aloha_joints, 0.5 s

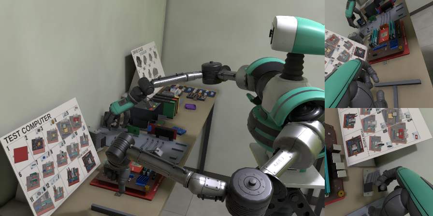R joints 78 55 -85 87 61 -46 9, 612 -280 957, 13 -23 -97, 89 46 1, 46, tips 15 17 124, 23 79 125, 6 78 125, -10 40 65, -21 39 59. L joints 60 47 -54 81 97 -75 -56, 526 194 967, 0 0 -100, -18 98 0, 8, tips 18 -30 107, 18 -64 108, 7 -44 74, -10 -41 66, -22 -39 60. Torso joints 319. Base. Camera 434 1057 1565, -1 -94 -35, -99 -3 10
[1.052, 0.823, -0.951, 1.417, 1.702, -1.300, -0.984, 0.09, 0.018, -0.030, 0.107, 0.018, -0.064, 0.108, 0.007, -0.044, 0.074, -0.010, -0.041, 0.066, -0.022, -0.039, 0.060, 1.368, 0.967, -1.486, 1.526, 1.065, -0.810, 0.162, 0.48, 0.015, 0.017, 0.124, 0.023, 0.079, 0.125, 0.006, 0.078, 0.125, -0.010, 0.040, 0.065, -0.021, 0.039, 0.059, 0.319, 0.000, 0.000, 0.000]

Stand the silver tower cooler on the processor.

[1.051, 0.823, -0.951, 1.418, 1.702, -1.300, -0.984, 0.08, 0.018, -0.030, 0.106, 0.018, -0.064, 0.108, 0.007, -0.044, 0.074, -0.010, -0.041, 0.066, -0.021, -0.039, 0.059, 1.392, 0.615, -1.315, 0.828, 1.689, -0.860, -1.033, 0.53, 0.015, 0.014, 0.124, 0.023, 0.079, 0.125, 0.006, 0.079, 0.125, -0.010, 0.040, 0.066, -0.021, 0.039, 0.060, 0.319, 0.000, 0.000, 0.000]
